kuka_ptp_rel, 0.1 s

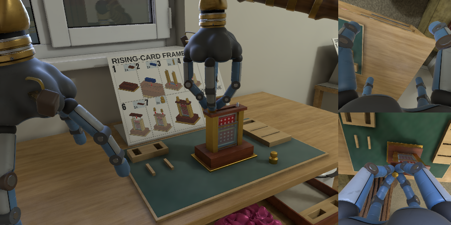R joints 56 34 -80 102 34 -106 166, 616 -237 925, 0 0 -100, -70 -71 0, 10, tips 0 -14 178, 16 -2 178, 3 15 178, -14 2 178. L joints 62 36 -98 111 40 -97 13, 546 143 906, 1 -10 -100, -83 56 -7, 195, tips 0 110 179, 110 0 179, 0 -110 179, -110 0 179. Torso joints 521. Base. Camera 154 155 1127, 81 -47 -35, -52 -85 -5

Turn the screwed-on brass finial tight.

R: GRIP(0.0)
R: SET_ring({ring_x 0.2, ring_y -2.0, ring_z 0.9})
